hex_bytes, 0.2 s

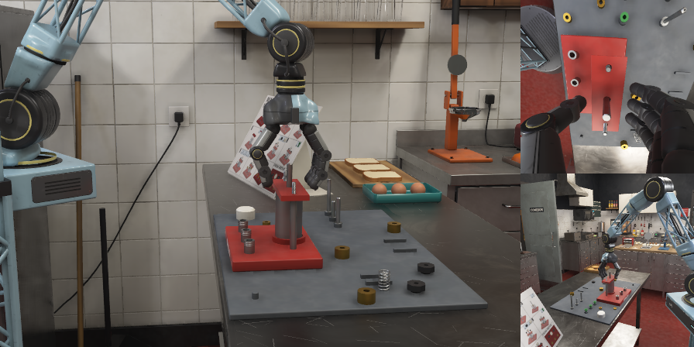R 63 290 1391, 0 100 0, 99 0 11, 72, tips 0 -49 176, 30 46 178, 0 46 178, -30 46 178. Base. Camera 465, 0 20 98, 100 0 0

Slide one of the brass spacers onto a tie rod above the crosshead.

7FD80478C800800800869800800800800800800800800800800800800800800800
